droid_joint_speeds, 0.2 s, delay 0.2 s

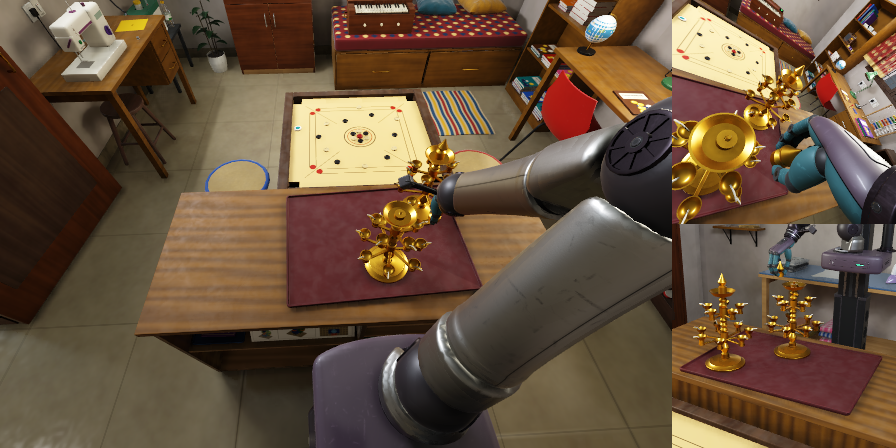R joints 56 20 39 127 85 -17 -83, 451 -155 1104, 0 0 -100, 86 -50 0, 21, tips 15 29 124, 24 64 125, 6 65 125, -10 42 56, -22 42 51. Torso joints 842. Base. Head -6 54. Camera 14 146 1718, 58 -6 -81, -10 -100 0

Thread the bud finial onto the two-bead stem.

[-0.45, 0.24, 0.01, -0.18, 0.08, -0.57, 0.51, 0.94, 0.000, 0.000, 0.000, 0.000, 0.000, 0.000, 0.000, 0.000, 0.000, 0.000, 0.000, 0.000, 0.000, 0.000, 0.000, 0.000, 0.000, 0.000, 0.00, 0.00, 0.00]
